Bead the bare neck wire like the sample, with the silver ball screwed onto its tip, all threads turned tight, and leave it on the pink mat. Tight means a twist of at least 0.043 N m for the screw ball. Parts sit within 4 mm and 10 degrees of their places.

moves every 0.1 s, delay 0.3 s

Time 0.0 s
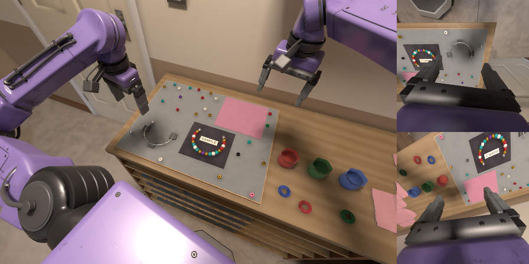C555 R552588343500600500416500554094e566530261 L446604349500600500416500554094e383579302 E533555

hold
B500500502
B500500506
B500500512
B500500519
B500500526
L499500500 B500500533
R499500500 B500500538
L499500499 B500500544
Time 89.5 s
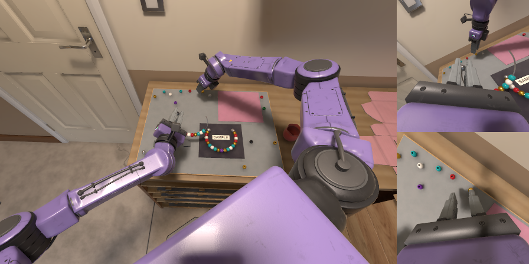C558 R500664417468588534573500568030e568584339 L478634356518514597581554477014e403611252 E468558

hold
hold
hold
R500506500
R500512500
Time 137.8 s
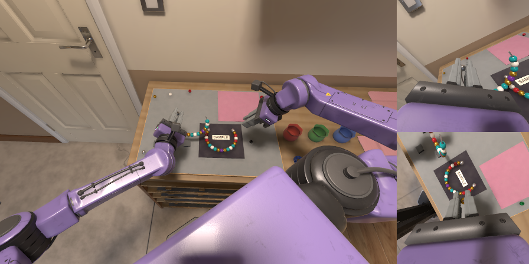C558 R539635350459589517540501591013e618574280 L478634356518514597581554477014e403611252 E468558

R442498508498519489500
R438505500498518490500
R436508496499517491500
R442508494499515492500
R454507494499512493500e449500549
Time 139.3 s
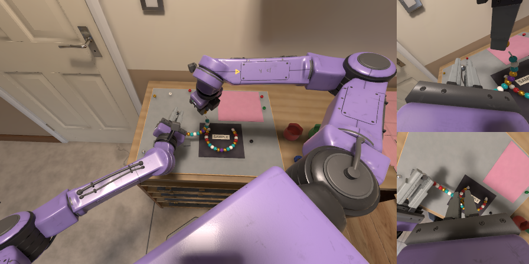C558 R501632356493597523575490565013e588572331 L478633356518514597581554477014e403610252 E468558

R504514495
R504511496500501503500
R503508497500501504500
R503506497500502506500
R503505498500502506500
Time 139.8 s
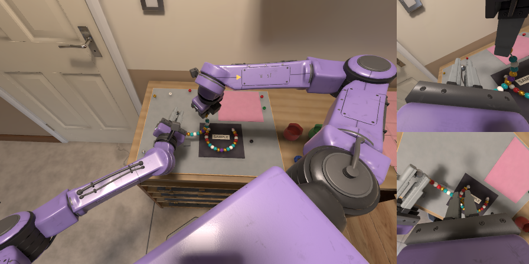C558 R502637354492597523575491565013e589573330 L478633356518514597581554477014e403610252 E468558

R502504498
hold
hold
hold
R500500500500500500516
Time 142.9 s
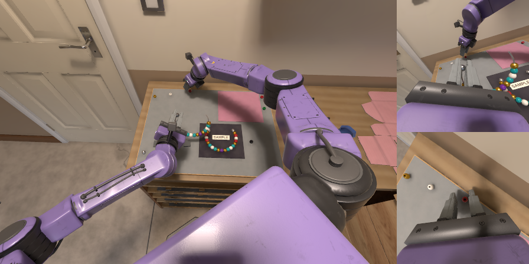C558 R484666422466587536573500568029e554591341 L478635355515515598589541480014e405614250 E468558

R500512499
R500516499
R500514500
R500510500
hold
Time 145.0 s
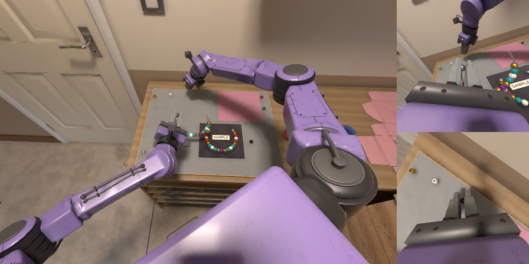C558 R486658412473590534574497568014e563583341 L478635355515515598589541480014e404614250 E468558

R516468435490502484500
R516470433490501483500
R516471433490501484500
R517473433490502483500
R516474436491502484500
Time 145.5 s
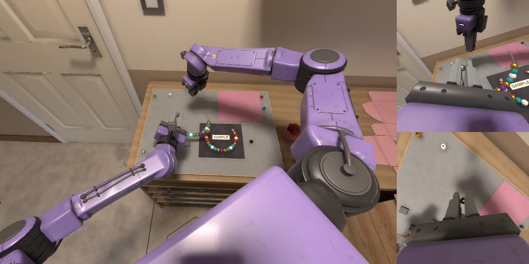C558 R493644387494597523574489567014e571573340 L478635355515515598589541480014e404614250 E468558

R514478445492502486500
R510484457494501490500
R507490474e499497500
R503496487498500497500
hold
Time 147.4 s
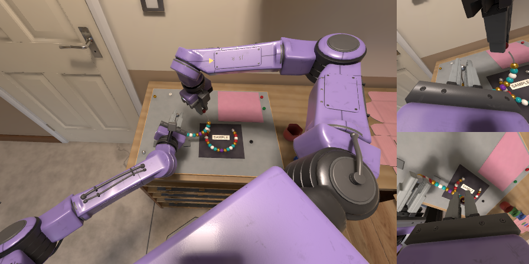C558 R501633356519598509571480567014e573567339 L478635355515515598589541480014e405614250 E468558

R504507497500502505500
R503505498500502505500
R502503498500501504500
hold
hold
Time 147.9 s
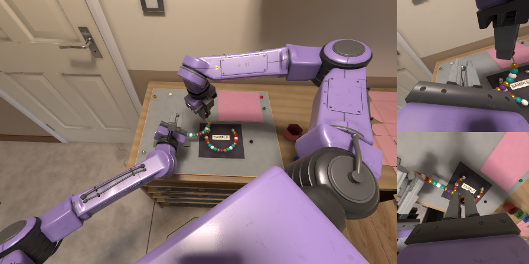C558 R503637354514599509574483566014e578569337 L478635355515515598589541480014e405614250 E468558

R500500500
hold
hold
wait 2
R500500500
hold
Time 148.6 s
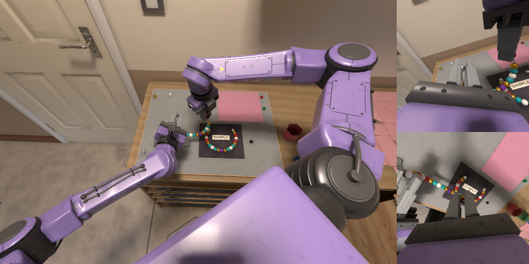C558 R504638354512599509574485565014e579570336 L478635355515515598589541480014e405614250 E468558

hold
R500501499500500500516
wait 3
R497495502
R492486505
R482485516502500502500
R472493531504499505500
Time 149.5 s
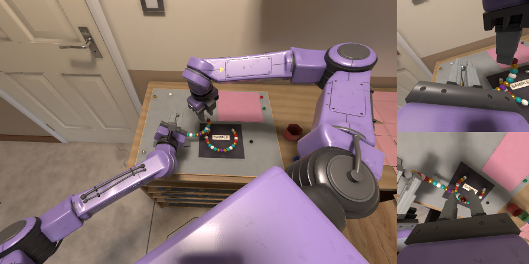C558 R504638354512599509574485565030e579570336 L478635355515515598589541480014e405614250 E468558

R464507545506499509500
R460518555507498511500
R459526559508498513500
R460529560509498513500e473522508 L500500500
R460532558509498514500
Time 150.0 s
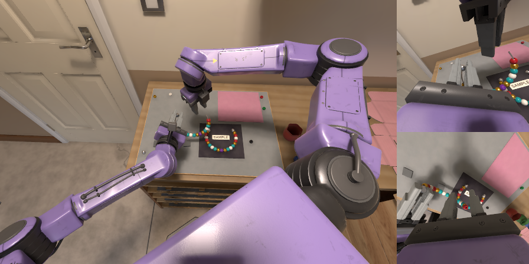C558 R494636364506599513575487565030e571569340 L478635355515515598589541480014e405614250 E468558

R461533557509498514500
R461535557509498514500
R462537556510498514500
R463538556510498514500
R463537555510498513500
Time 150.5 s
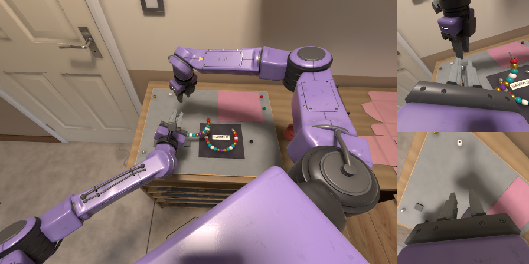C558 R478648388488597523575494566030e558579343 L478635355515515598589541480014e404614250 E468558

R467533549509498512500
R473527540507499510500
R482519527505500507500
R491511515503500504500
hold
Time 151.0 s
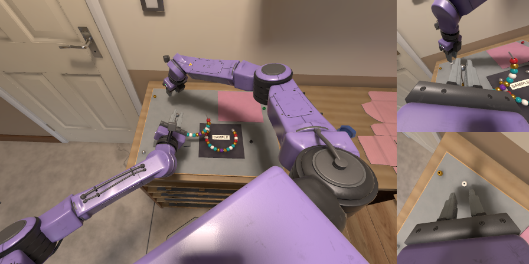C558 R463663410470589533573499568030e540591341 L478635355515515598589541480014e405614250 E468558

hold
hold
hold
R500506500
R500512500
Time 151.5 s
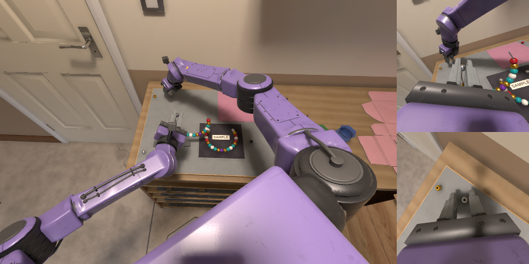C558 R459667416466587536573500568030e535593340 L478635355515515598589541480014e404614250 E468558

R500515499
R500514499
R500510499
hold
hold
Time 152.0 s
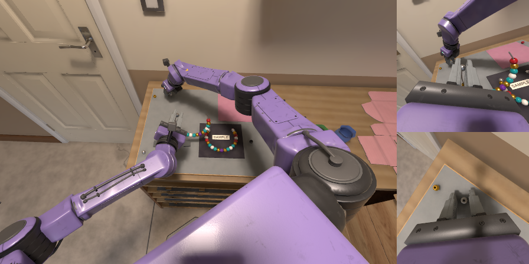C558 R459671416466587536573500568030e534595339 L478635355515515598589541480014e405614250 E468558

hold
R500500500500500500470
hold
hold
hold
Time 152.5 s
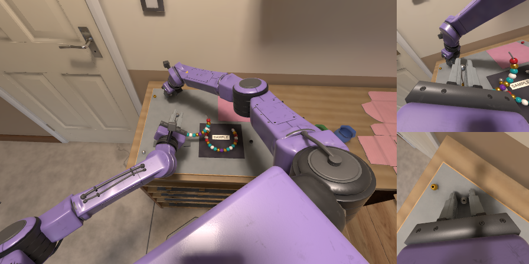C558 R459672416466587536573500568014e533596339 L478635355515515598589541480014e404614250 E468558

R500498500
R500489500
R502478497
R509466486498500497500
R519459472496501493500
R529458458494501489500e547470510
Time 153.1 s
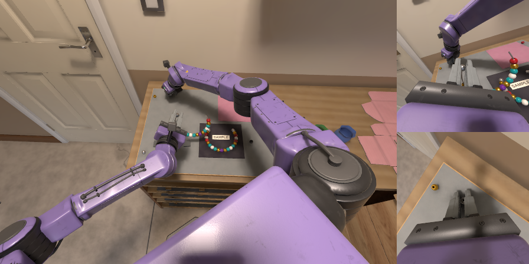C558 R460669415466587537573500568014e535594339 L478635355515515598589541480014e405614250 E468558

R535461449492502486500
R538465444491501484500
R539466443491502484500
R540468442490502484500
R541469441490502484500
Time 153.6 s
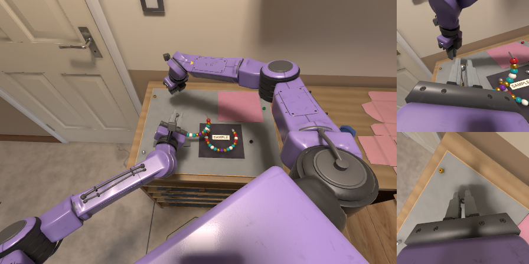C558 R470653400479593531574495567014e552583343 L478635355515515598589541480014e404614250 E468558

R541470440490502484500
R541471440490502483500
R541472440491502484500
R540474442491501484500
R534479451492501487500
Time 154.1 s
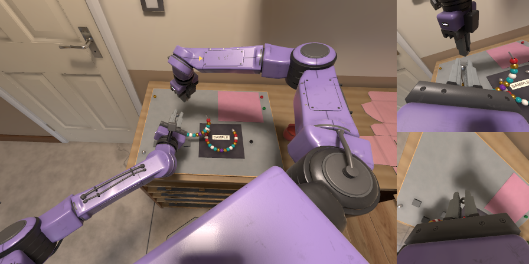C558 R486641376500598519574487566014e565571341 L478635355515515598589541480014e404614250 E468558

R526484462493501489500
R516491477
hold
hold
hold
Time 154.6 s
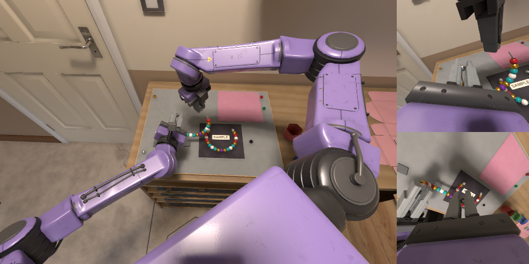C558 R499632358517598510572481567014e572565339 L478635355515515598589541480014e404614250 E468558

R500499499
hold
R501502498
R504507496
R506511494e508510498
R507512494500500501500e510510497
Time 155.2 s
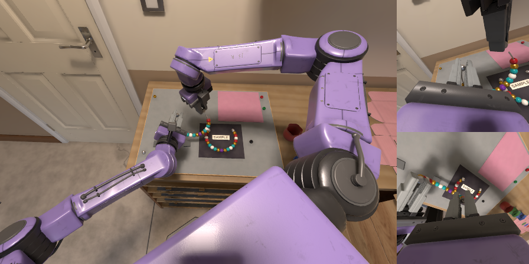C558 R500632357518598509572481567014e572565339 L478635355515515598589541480014e404614250 E468558

R506511495500501502500
R505508496501501504500
R504507497501502505500
R504506497501502505500
R503504498500501504500
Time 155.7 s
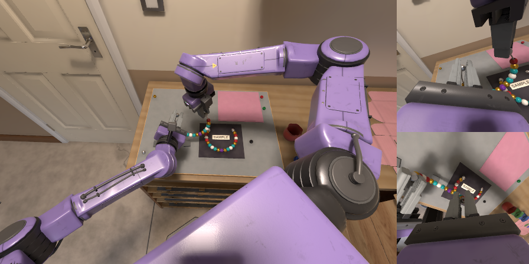C558 R503636354517598509572482566014e575568338 L478635355515515598589541480014e404614250 E468558

R502503499500501503500
hold
hold
hold
R500499499500500500516
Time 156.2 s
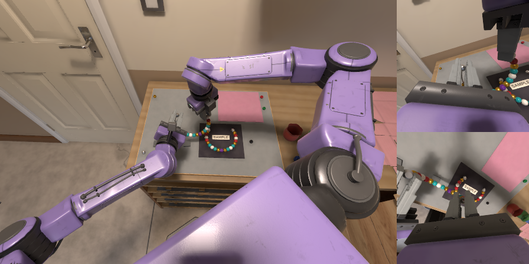C558 R504638354511599509575486565014e579569336 L478635355515515598589541480014e404614250 E468558

hold
hold
hold
R499499500
R495493503
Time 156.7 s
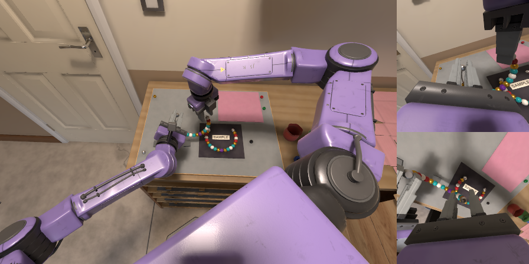C558 R504638354511599509575486565030e579569336 L478635355515515598589541480014e404614250 E468558

R493486507500499500500
R503482517501497502500
R519483527502494505500 L500500499500500499500
R536488535503492508500 L500502498499498494500
R548494538503490509500 L501504497499496490500
R553499539503489510500 L501504497499496490500
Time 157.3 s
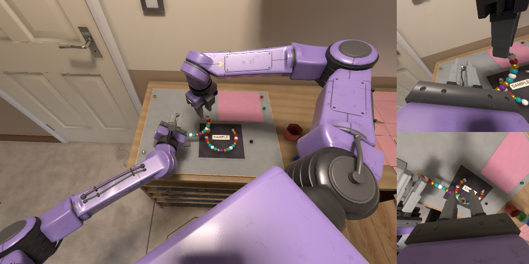C558 R504633358509599510573486567030e581568335 L478635355515515598589541480014e405614250 E468558

R554503538503489510500
R553507538504489510500
R552512538504489510500
R552518537504489510500
R551523536504489510500
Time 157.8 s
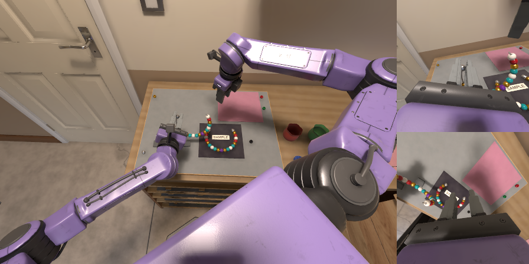C558 R524633374493599514564493577030e599571321 L478637355513515598593532483014e406617249 E468558

R549528535504489510500
R547532534504489509500
R545535533504490509500
R544536532504490509500
R544537531503490510500
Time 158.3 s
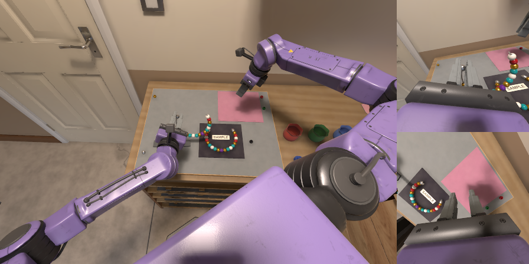C558 R545642389476596516551498586030e606574313 L478637355513515598593532483014e406617249 E468558

R544538531503489510500
R544537531503489510500
R542535530504490509500
R535528526504492507500
R525521520504494506500
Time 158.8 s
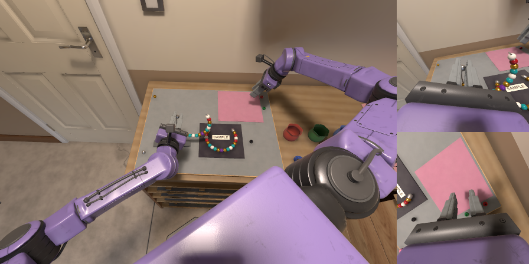C558 R563658402460591515538501593030e601575319 L478636355513515598593532483014e406617249 E468558

R514512511
hold
R501501501
hold
hold
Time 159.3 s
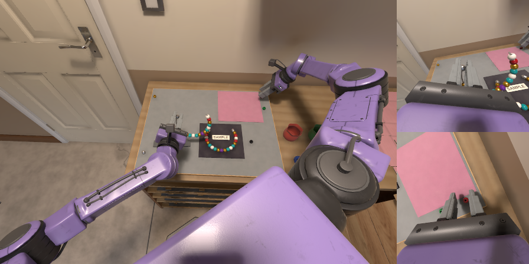C558 R574666410452587515530500595030e591579328 L478637354513515598593532483014e406617248 E468558

hold
R500500500
R500501500
R500506500
R500512500500499500500
R500515500
R500514500
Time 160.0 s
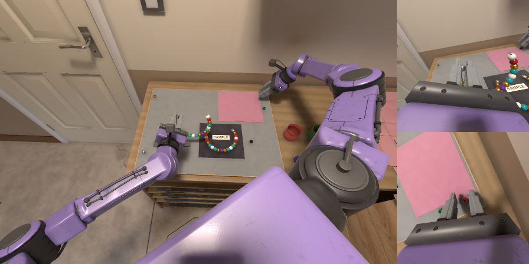C558 R574667410452586515530500595030e591580328 L478637355513515598593532483014e406617249 E468558

R500509500
hold
hold
R500500500
R500500500500500500470
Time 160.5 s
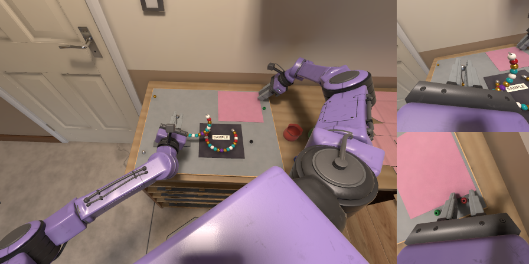C558 R574672410452586515529500596030e588583330 L478637355513515598593532483014e406617248 E468558

hold
hold
hold
hold
hold
R500498500
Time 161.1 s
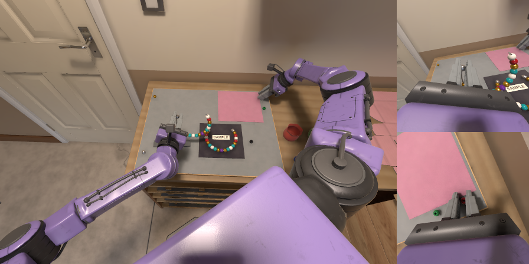C558 R574672410452586515529500596014e587583330 L478637355513515598593532483014e406617249 E468558

R500490500
R498480498500501499500
R490468492499503497500
R479460484498505494500
R467458476498507491500
R459460471498508489500
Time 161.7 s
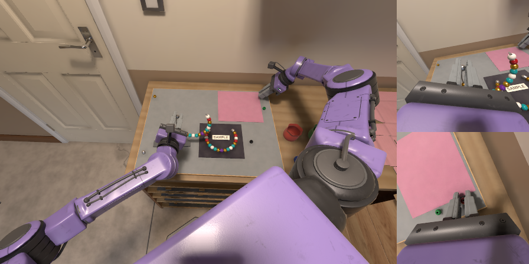C558 R573667409453587515530500595014e591579328 L478637354513515598593532483014e406617248 E468558

R454462469499509487500
R454463469499510486500
R454463469498511486500
R455463468498511486500
R454465467498511486500
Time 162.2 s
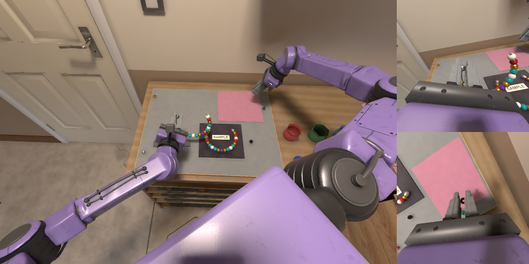C558 R558651399469593517541497591014e604575315 L478637355513515598593532483014e406617249 E468558

R453467466498511486500
R451472465497511486500
R449476464497511486500e477489528
R448482462497511486500e470488533
R447487461497511486500e463488536
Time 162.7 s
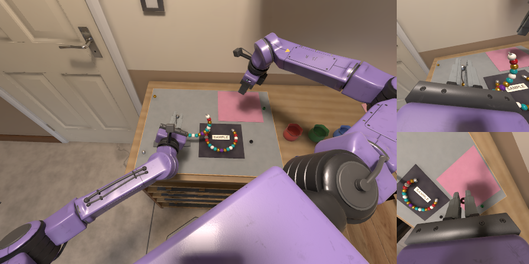C558 R538637385491598518553490584014e603573317 L478636355513515598593532483014e406617249 E468558

R447492461497511486500
R446496460497511487500
R446499461498511487500
R448499462498510488500
R457499468498508490500
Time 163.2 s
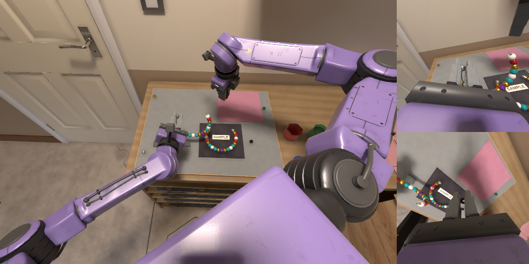C558 R517631369513598514563481575014e587567331 L478636355513515598593532483014e406617249 E468558

R468499475498506492500
R481500485
hold
R498500498
hold
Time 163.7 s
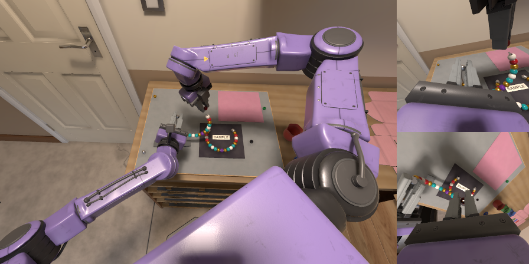C558 R500631357528595509568473569014e567563341 L478637355513515598593532483014e406617249 E468558

hold
hold
R503504497501500500500
R506508495
R509511494
R509511495500501501500
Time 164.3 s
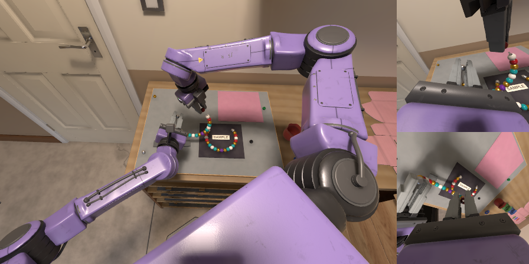C558 R500631357528595509568473568014e566563341 L478636355513515598593532483014e406617249 E468558

R507510496500501503500
R506508497500502505500
R504506497501501506500
R504505498501502506500
R503503498
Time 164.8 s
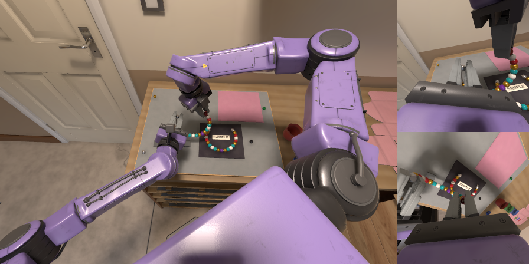C558 R503635355527596510569474568014e570565340 L478636355513515598593532483014e406617249 E468558

hold
hold
hold
R500500500500500500516
hold
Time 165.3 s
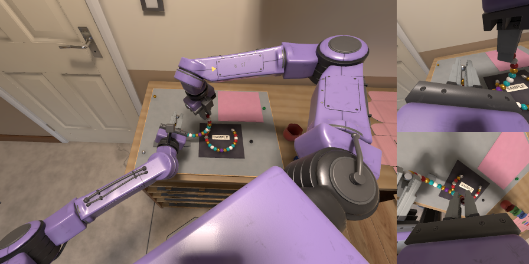C558 R504637354521597510572478566014e574567338 L478636355513515598593532483014e406617249 E468558

hold
hold
R498498500
R494492502
R486486507
